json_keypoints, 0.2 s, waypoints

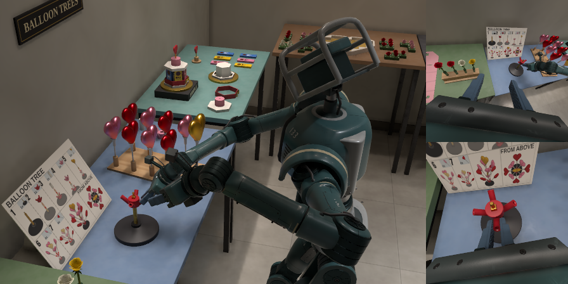R 616 44 152, 63 9 -77, 15 -99 0, 14. L 402 423 483, 72 -32 -62, -41 -91 0, 55. Base. Camera 49 1350 1217, 20 -84 -51, -97 -24 1
{"right": {"points": [539.7, 32.8, 244.2, 613.2, 60.8, 152.0, 618.2, 27.1, 152.0]}, "left": {"points": [316.1, 461.5, 557.9, 386.6, 388.9, 483.3, 417.3, 457.9, 483.3]}, "base": [0.0, 0.0, 0.000]}

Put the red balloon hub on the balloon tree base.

{"right": {"points": [539.6, 32.8, 219.8, 613.5, 58.6, 127.7, 617.9, 29.5, 127.8]}, "left": {"points": [316.2, 461.5, 557.8, 386.7, 388.9, 483.2, 417.3, 457.9, 483.2]}, "base": [0.0, -0.1, 0.000]}
